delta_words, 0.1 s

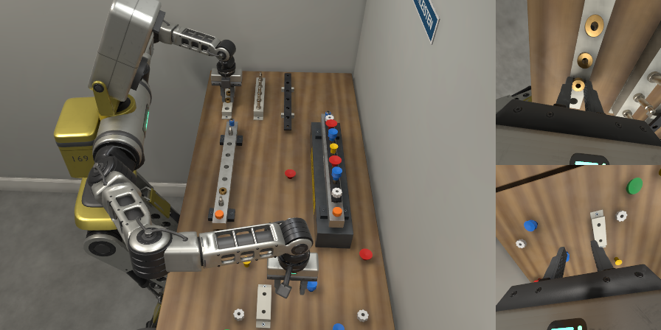R 84 981 561, 0 100 0, -100 0 6, 46. L -93 1075 1430, 0 100 0, 100 0 -6, 22. Base. Camera 1113, -1 71 70, 100 2 0

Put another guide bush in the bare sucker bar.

L up 13 tipaway 0 close 22 B500500500
